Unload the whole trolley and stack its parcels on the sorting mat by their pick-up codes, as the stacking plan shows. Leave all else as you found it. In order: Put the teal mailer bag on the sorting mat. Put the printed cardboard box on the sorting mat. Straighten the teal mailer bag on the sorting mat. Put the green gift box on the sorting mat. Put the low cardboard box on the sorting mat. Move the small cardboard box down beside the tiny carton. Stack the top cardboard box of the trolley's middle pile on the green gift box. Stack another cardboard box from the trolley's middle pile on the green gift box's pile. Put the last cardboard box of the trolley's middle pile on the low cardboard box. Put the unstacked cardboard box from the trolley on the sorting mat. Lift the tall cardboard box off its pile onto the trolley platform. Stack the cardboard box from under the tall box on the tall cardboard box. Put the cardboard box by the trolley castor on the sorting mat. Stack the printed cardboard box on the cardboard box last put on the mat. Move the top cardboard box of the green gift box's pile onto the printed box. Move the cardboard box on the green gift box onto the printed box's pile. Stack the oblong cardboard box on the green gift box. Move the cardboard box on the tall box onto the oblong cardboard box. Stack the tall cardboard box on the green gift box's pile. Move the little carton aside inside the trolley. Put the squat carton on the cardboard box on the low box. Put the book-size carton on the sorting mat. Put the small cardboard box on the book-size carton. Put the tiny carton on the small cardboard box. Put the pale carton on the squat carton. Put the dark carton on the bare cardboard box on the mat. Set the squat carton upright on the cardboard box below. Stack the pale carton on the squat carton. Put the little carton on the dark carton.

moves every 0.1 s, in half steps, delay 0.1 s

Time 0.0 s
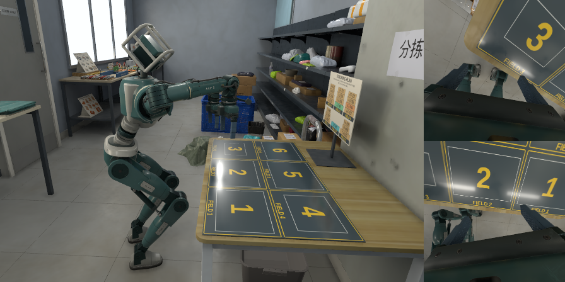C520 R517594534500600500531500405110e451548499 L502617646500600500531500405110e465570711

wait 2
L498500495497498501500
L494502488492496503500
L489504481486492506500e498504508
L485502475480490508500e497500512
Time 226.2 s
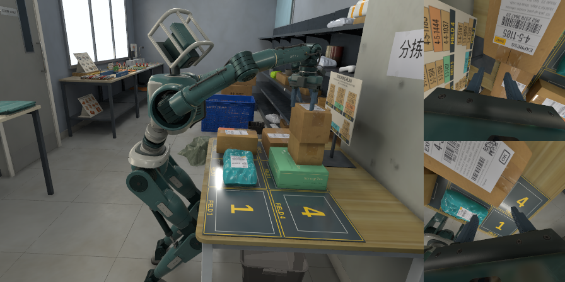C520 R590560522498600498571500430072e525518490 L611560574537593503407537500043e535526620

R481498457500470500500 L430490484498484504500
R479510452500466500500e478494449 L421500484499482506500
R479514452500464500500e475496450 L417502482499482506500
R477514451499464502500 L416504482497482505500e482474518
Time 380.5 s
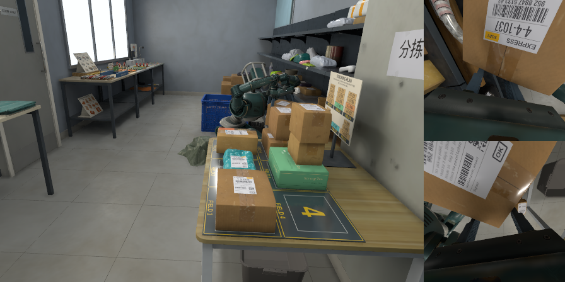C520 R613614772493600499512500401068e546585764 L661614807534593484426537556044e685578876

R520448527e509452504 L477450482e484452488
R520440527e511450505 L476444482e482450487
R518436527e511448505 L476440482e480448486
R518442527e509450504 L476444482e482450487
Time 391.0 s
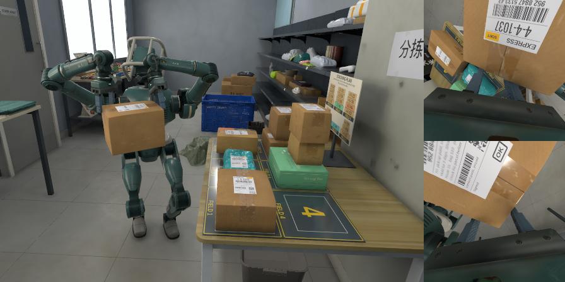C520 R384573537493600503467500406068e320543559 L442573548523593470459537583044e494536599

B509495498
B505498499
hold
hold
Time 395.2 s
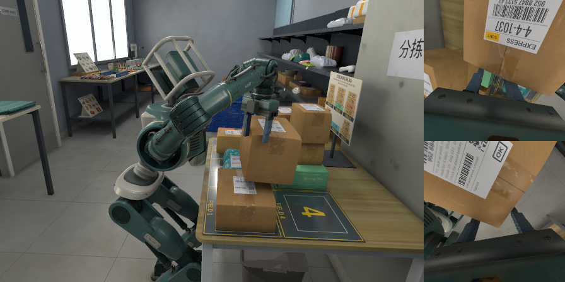C520 R535572458495600496567500426068e486543413 L554572514538592506407537503044e533536585

R544500515e511484519 L535504459
R558502508e523490522 L550508455
R572506503505488494500e535498524 L565512449
R580510501e543502525 L573512446
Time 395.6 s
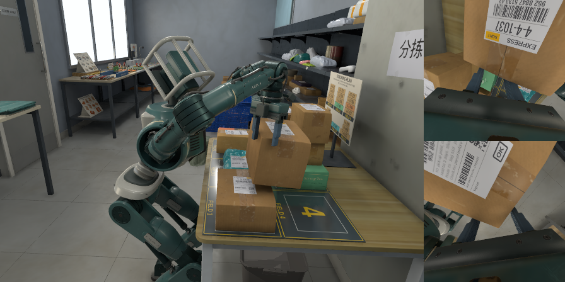C520 R546575454495600496568500426068e490543416 L565575510537593506407537503045e536540579

R584510501 L573512444
R586508501 L572514442
R583510502 L570516443
R577512506 L562518445
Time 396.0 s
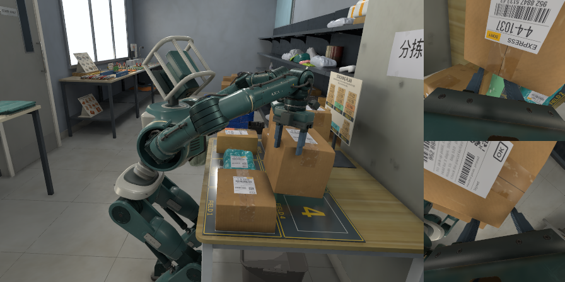C520 R564580447494600496567501426067e501546422 L583580503537593506407537502044e539547568

R565520513e538510532 L548526450
R549530517e527510522 L533538454
R531542524e517516506 L515550460
R518552531e509520495 L499558466
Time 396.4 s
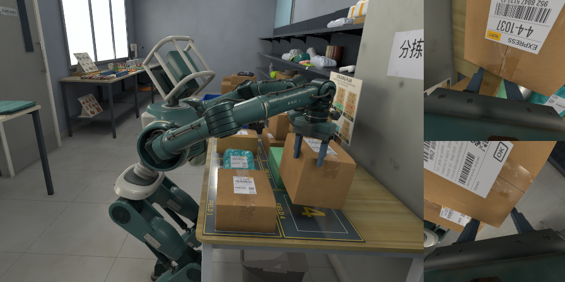C520 R576588443495600496567500426067e507550425 L596588499537593505407537502044e541554561

R508556535e503520488 L491558469496496500500
R504552538e501518489 L486556469
R502542537 L485546471
R502532537 L483536470
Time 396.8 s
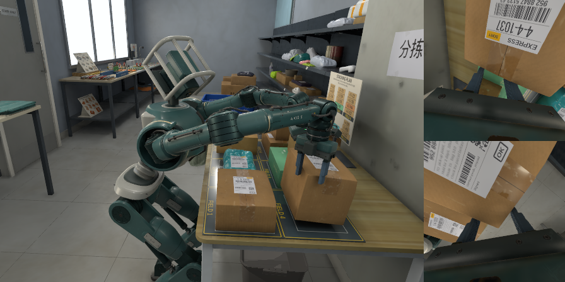C520 R577601442495600495567500426067e508554422 L597601498538592506407538503044e543558563

R502522537 L483524470
R502516537 L483518470e494502480
R505518536 L487516467
R508518535 L490516466
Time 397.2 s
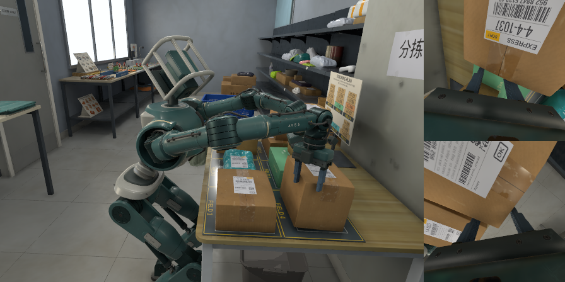C520 R576607443498600494568497427067e507556420 L596607499539592505408539503044e545560564

R510518534
hold
L494514466
hold
hold
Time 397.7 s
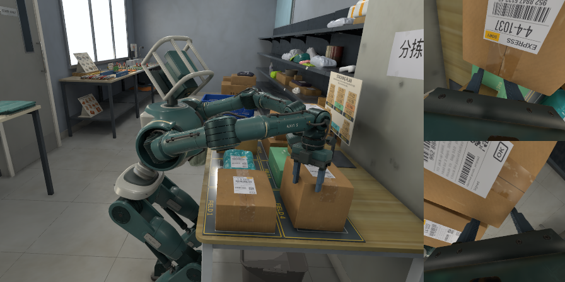C520 R576607443498600493568496426067e507556420 L596608499538592504407538503044e545560564

R512514535 L496510467
R513510533 L498508468
R517508535 L501506470
R519508534 L505506471
R521512535 L504508473
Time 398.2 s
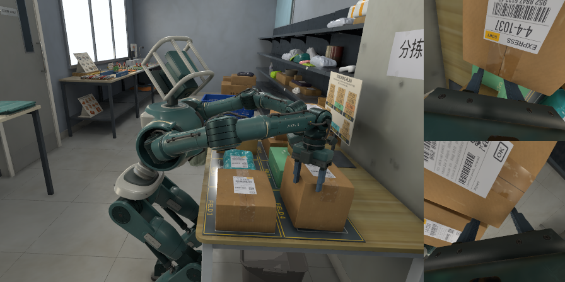C520 R577606443497600494568497427067e508556421 L596607499537593504407537503045e545561564

R521516535 L504512473
R520520536 L504516473
R518524536 L502518472
L502520472
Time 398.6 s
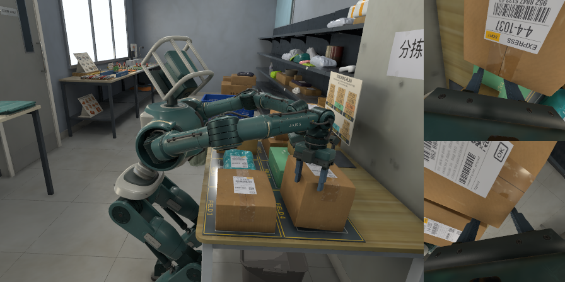C520 R577606443496600495568499427067e509557422 L597607499537593504407537503045e545561563

hold
hold
R515524529508490497517 L504518482
R509524522 L507518490
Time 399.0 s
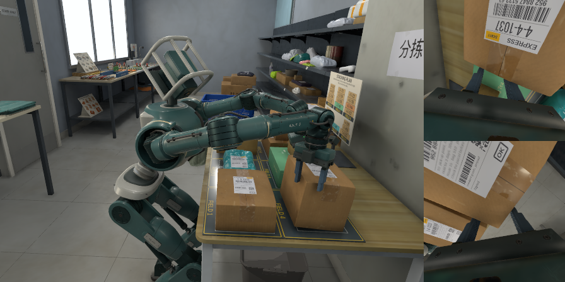C520 R577606443497600495568498427067e509557422 L597607499537593504407537503045e545561564

R502524510 L509518504
R491514491e485500484 L509510522
R485502481 L507500528
R485496481 L504496524
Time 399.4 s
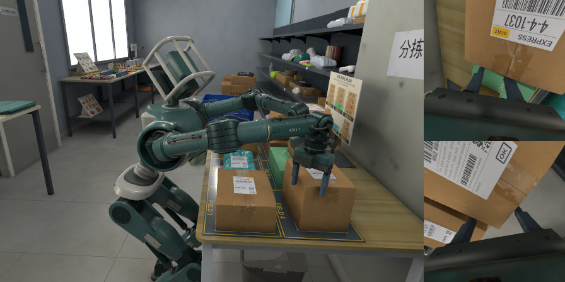C520 R576609442498600497571500430084e506557419 L599609502537593504407537500044e546561568

R493488488 L502488514
R496476498500498500500 L500476509500498500500
R492466512500494500500 L491472509500494500500
R488464525500488500500 L483474516500488500500
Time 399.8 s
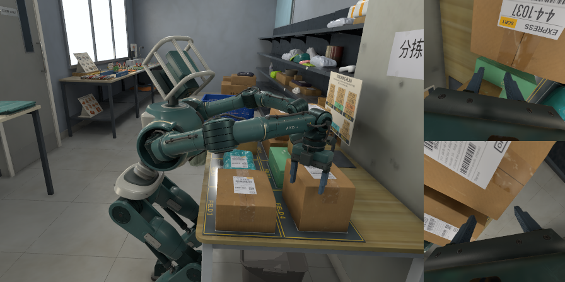C520 R575605441498600498572500430084e505557418 L599606504537593504407537499044e546560569

R481468540500482500500 L472482526500480500500
R472474553500476500500 L462492537500474500500e493474532
R468482562500470500500 L455506543500472500500
R467488568499468502500e499482511 L451512545500470500500
